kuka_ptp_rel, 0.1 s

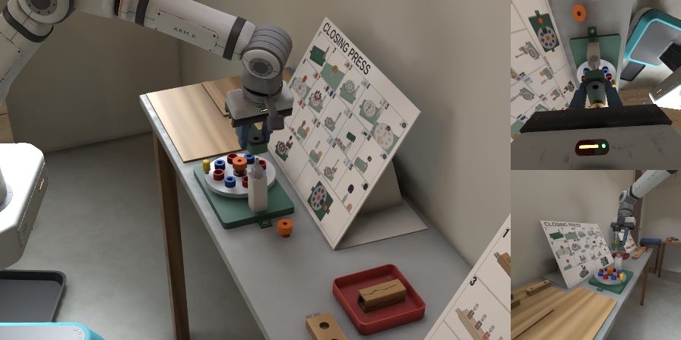R joints 12 34 75 16 82 -127, 638 -60 162, -12 31 -94, -93 -36 0, 33. Torso joints 383. Camera 666 -1383 991, -2 83 -56, 100 1 -2

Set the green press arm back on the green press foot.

PTP_REL {A1 -0.07, A2 0.28, A3 0.86, A4 0.06, A5 -1.12, A6 -0.28}
GRIP(0.0)
